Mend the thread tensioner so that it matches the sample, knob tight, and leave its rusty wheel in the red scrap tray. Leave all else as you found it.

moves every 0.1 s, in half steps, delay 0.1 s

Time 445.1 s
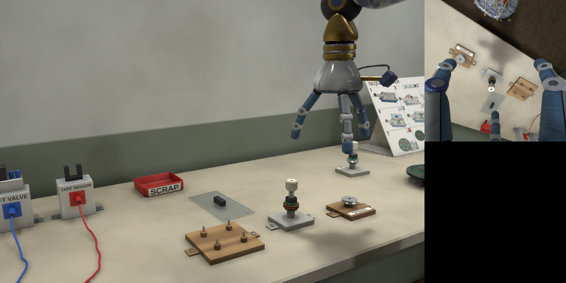C513 R561543431500600500411500455142t500418647i571541647m429541647e630468389

hold
B501502500
B502508500
B505516500
B507525500
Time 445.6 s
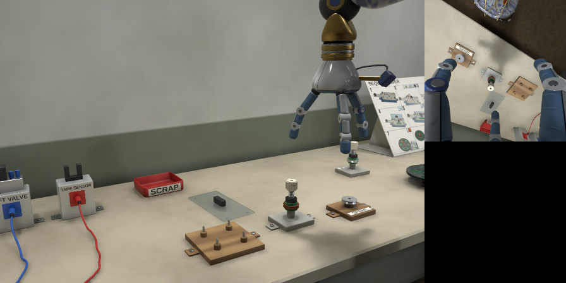C513 R560543431500600500411500455142t500418647i571541647m429541647e629468389

B510533500
B512540500
B514547500
B515552500
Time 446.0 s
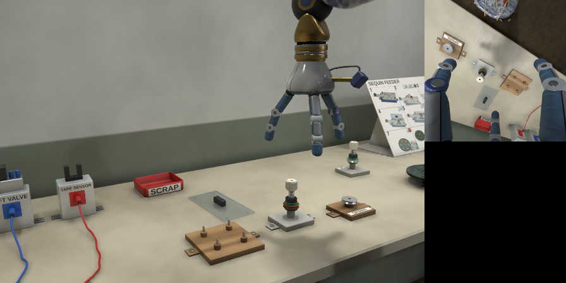C513 R545543428500600500411500455142t500418647i571541647m429541647e616468386

B517557500
B518560500
B519563500
B519564500
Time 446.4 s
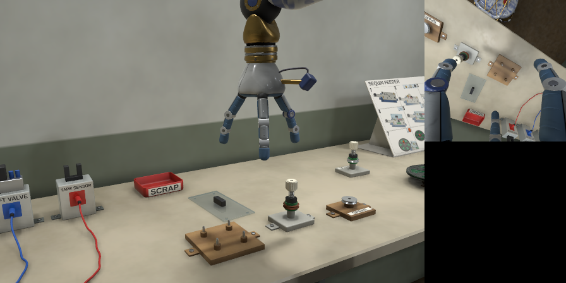C513 R520543424500600500411500455142t500418647i571541647m429541647e592468382

B519565500
B519564500
B518562500
B517559500
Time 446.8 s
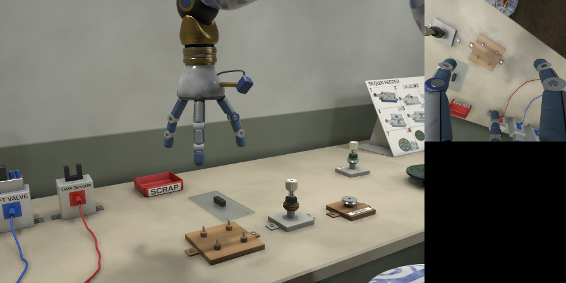C513 R496543419500600500411500455142t500418647i571541647m429541647e565468377

B516555500
B515550500
B513543500
B511536500
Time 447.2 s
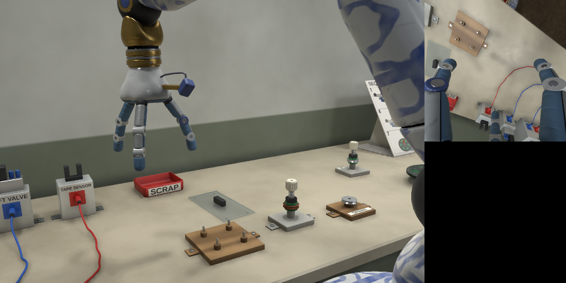C513 R470543415501600500411500455142t500418647i571541647m429541647e541468373

B508529500
B506521500
B504513500
hold
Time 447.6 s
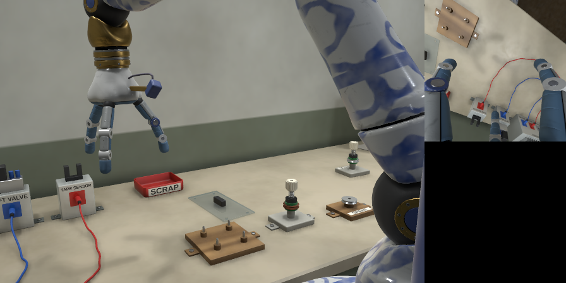C513 R458543412501600500411500455142t500418647i571541647m429541647e528468371

hold
hold
hold
hold
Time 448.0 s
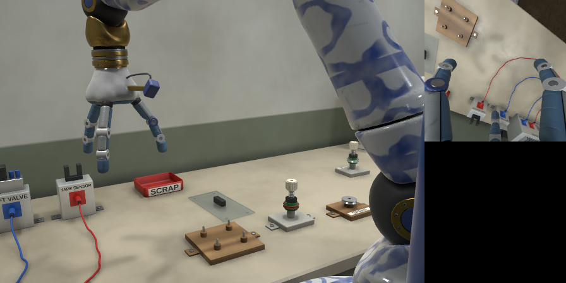C513 R458543412500600500411500455142t500418647i571541647m429541647e527468371

hold
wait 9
R522500511500514500500t500501500i499500500m501500500
R548500522500534500500t500507500i494497500m506497500
R582502536500564500500t500512500i490494500m510494500
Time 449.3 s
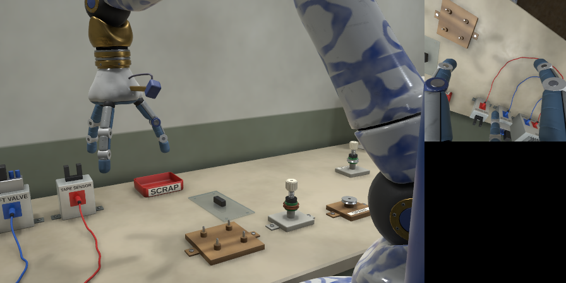C513 R461543414500600500408500461142t500419647i570541647m430541647e528468370

R604504544500590500500t500511500i491494500m509494500
R619506550500608500500t500509499i491495499m509495499
R622506552500614500500t500506500i491495500m509495500
R625508552498618499500t500505500i490495500m510495500
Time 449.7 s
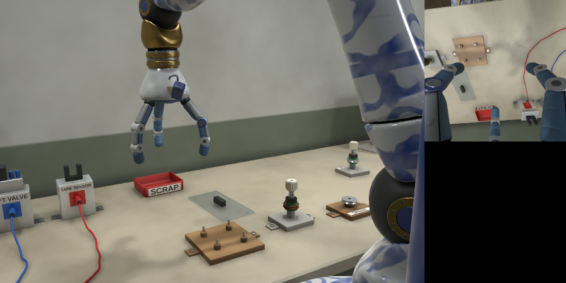C513 R482544423500600500403500526118t500433647i558533647m442533647e538464367

R625510552498618499500t500505500i490494500m510494500
R626514550500618497500t500507500i490494500m510494500
R625516549501618498500t500508500i490494500m510494500
R625518549501618498500t500508500i496498500m504498500
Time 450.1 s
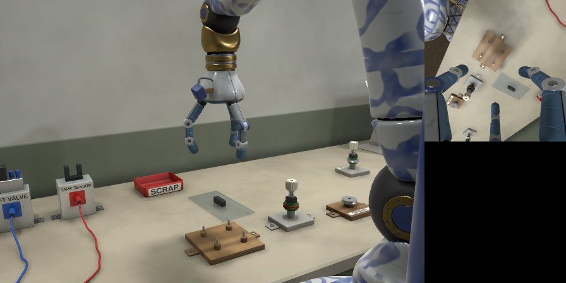C513 R508547433500600499455501590095t500440647i546527647m454527647e546461365

R623520548500616500500t500508500i496497500m504498500
R620526545498612499500t500508500i497498500m503498500
R610530541500604497500t500504500i499500500m500499500
R583530532501578498500t500508499i485492497m515491497
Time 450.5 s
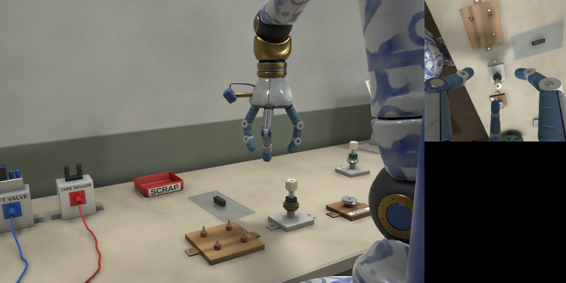C513 R534551443499600499535501593080t500450647i541524647m459524647e549461367

R552528520501550498500t500502500i499499500m502499500
R525518510501524498500t500507499i493495499m508496499
Rt500500501i506503501m494503501
R500500500
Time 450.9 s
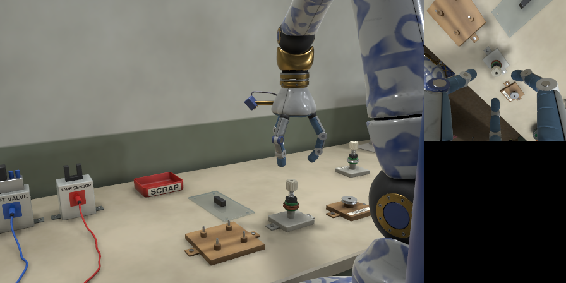C513 R544556447500600499564501577067t500456646i535520646m466520646e549463371

Rt500498500
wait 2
Rm500501500
hold
R500500500500502500500t500503499i497499498m503499498
R500506500500518500500t500508494i493496492m507496492
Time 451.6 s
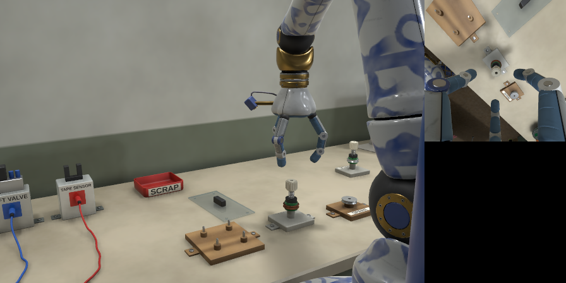C513 R544556447500600500563500577075t500454646i539523647m461522647e549463371

R500512500500538500500t500511490i489494487m511494486
R500516500500566500500t500512488i490494488m510494488
R502518501500590500500t500510492i491495493m509495493
R500520503500602500500i497498498m503498498
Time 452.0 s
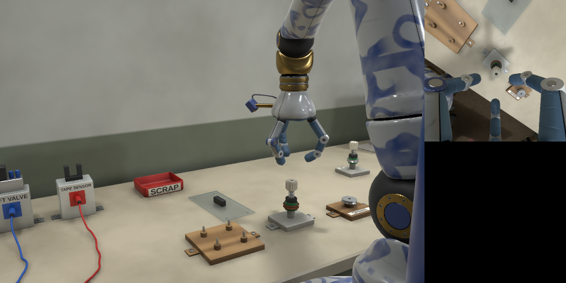C513 R544558447500600500581500558050t500466637i528516635m472516634e548463372

R500522503500606500500t500504499i496498500m504498500e477506508
R500522500500606500500t500502501i499499500m501499500e475506507
R500522500500606500500t500499502i490494496m510494496e477506505
R500522500500606500500t500494502i499499500m501499500e478508507
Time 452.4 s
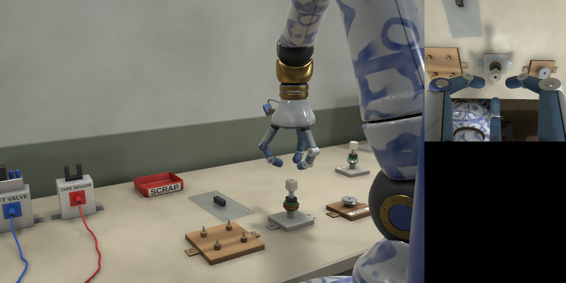C513 R544562447500600499600500497039t500473633i524514633m476514633e544464374

R499520502500602500500t500501498e478508507
R500516500500580500500e479506505
R500512500500556500500
R500508500500528500500
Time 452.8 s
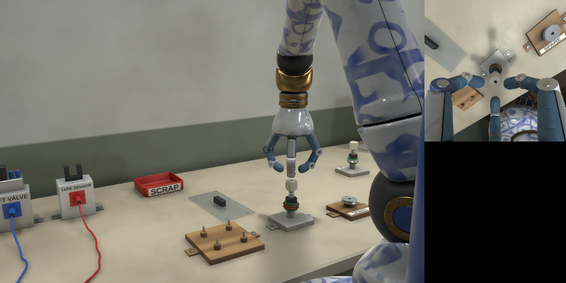C513 R544567447500600499572500431036t500471634i521512632m479512632e539466376

Rt500501500
hold
R500498500500500500500
hold
hold
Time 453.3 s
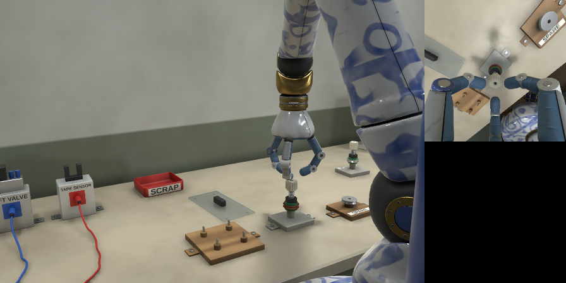C513 R544568447500600499559500419035t500474632i522513633m478513633e538466376

hold
R501514498
R501528498
R500536500
R500534500
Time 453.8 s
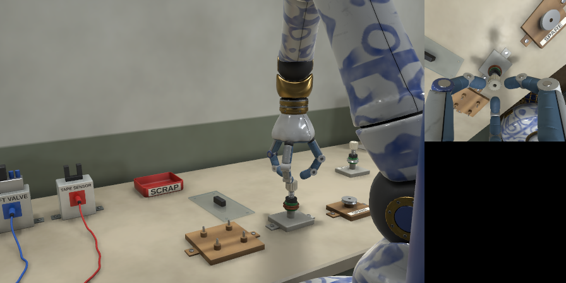C513 R544570447500600499559499419035t500474632i522513633m478513633e538467377

R500520500
hold
R500500500
Rt500503500i497499500m502499500
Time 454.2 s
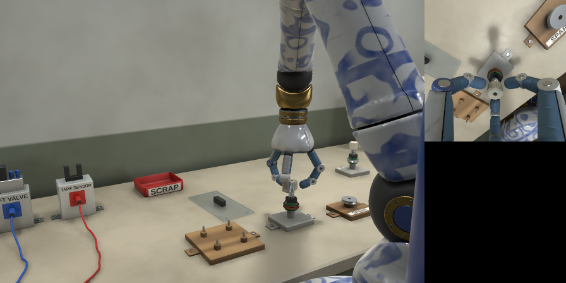C513 R544575447500600499559499419035t500474632i522513633m478513633e536468379

Rt500508500i492496500m507496500
Rt500503500i497498500m503498500
Rt500504498i494496496m506497496
Rt500508495i488493491m512493492
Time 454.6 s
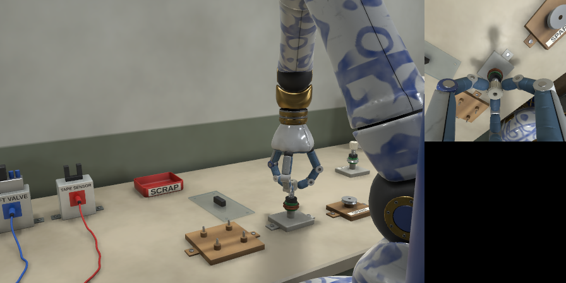C513 R544575447500600499559500419026t500479632i518510633m482510633e536468379

Rt500511494i485492490m514492491
R500498500500498500500t500508496i489494493m510494494
R500498500500492500500t500509495i488493492m511493493
R500500500500482500500t500510494i486492490m513492491
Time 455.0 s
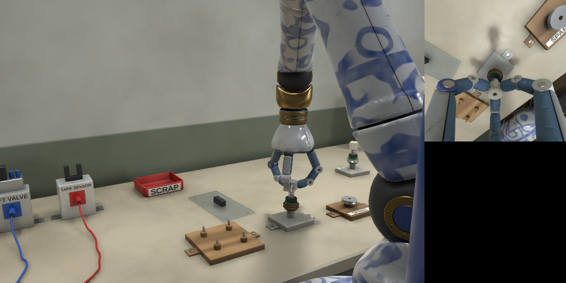C513 R544575447500600499560500420021t500481631i516509631m485509630e536468379

R500498500500454500500t500509495i488493492m512494493
R500498500500426500500
R500498500502404501500t500509494i489490491m514495491
R500500500503390500500t500511493i487488489m517495489
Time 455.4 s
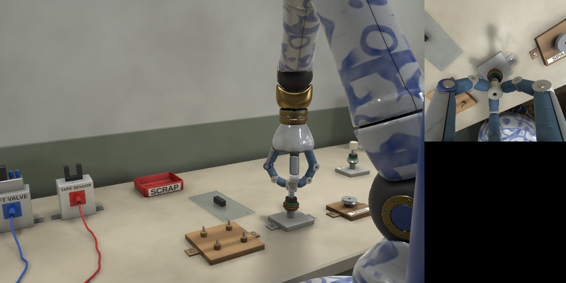C513 R544575447500600499585500448021t500481632i514511631m483507631e538468380

R498500499501384498500t500512492i486487487m518494487
R500498500500382500500t500511493i486489489m515494490
R500498500500382500500t500512492i484488487m517492488
R498498499500382500500t500513492i483488486m518492487
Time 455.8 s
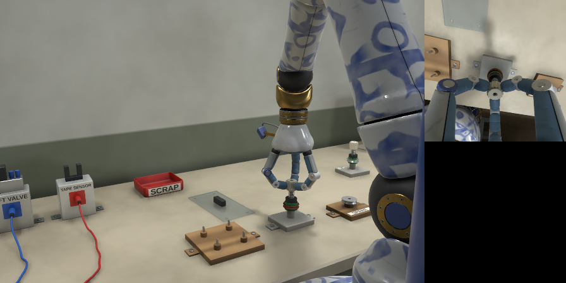C513 R544575447500600500596500527020t500481631i515510631m485508631e543466380

R498498499500382500500
R498498499500384500500
R500498497500384500500i484487485
R501498498500384500500
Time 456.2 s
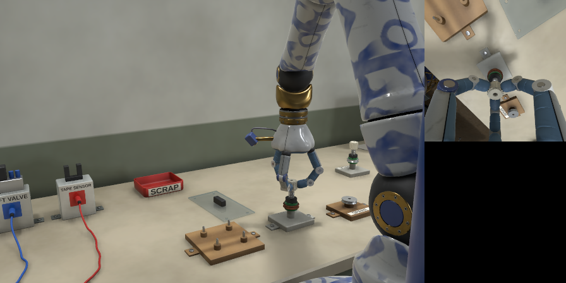C513 R544575447500600500553500585020t500482631i515510632m485508631e547466380

R500498497500384500500
R500498497500382500500
R500498497498382499500
R500498497498382499500
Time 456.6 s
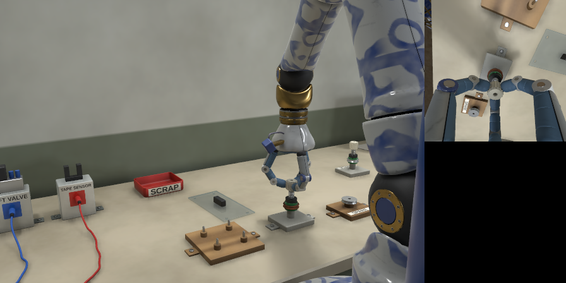C513 R544575447500600500462500593020t500482631i515510632m485508631e550466380

R500500497500384500500
R501500498500384500500
R501498498500384500500
R501498498500384500500
